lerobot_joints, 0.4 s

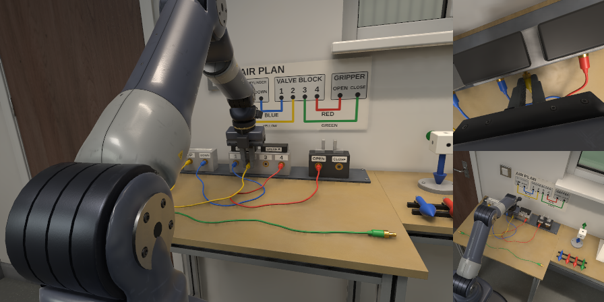R joints -1 54 59 0 54 2, 687 15 53, 23 0 -97, -1 -100 0, 13. Torso joints 438. Camera -122 -190 318, 91 31 -25, 31 -95 -6
{"j1.pos": -1.5, "j2.pos": 54.4, "j3.pos": 58.6, "j4.pos": -0.4, "j5.pos": 53.8, "j6.pos": 2.3, "grip.pos": 12, "t1.pos": 438.2}

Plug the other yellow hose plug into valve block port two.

{"j1.pos": -1.4, "j2.pos": 56.0, "j3.pos": 55.4, "j4.pos": -0.5, "j5.pos": 54.7, "j6.pos": 2.4, "grip.pos": 0, "t1.pos": 438.2}
